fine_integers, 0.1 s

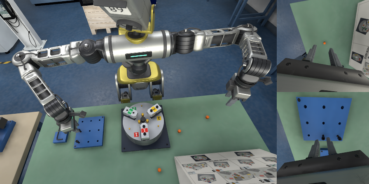R 303 -360 73, 0 0 -100, 97 24 0, 25. L 289 400 181, 0 0 -100, 93 -36 0, 42. Base. Camera 610 -21 757, -59 0 -81, 9 99 -6
30344,-35956,7314,19393,24701,16,2506,28913,40006,18103,-25908,-17702,12,4181,0,0,0

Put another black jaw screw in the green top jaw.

30419,-35833,6120,19402,24705,12,2506,28908,40012,18122,-25934,-17678,11,4181,-19,2,-2
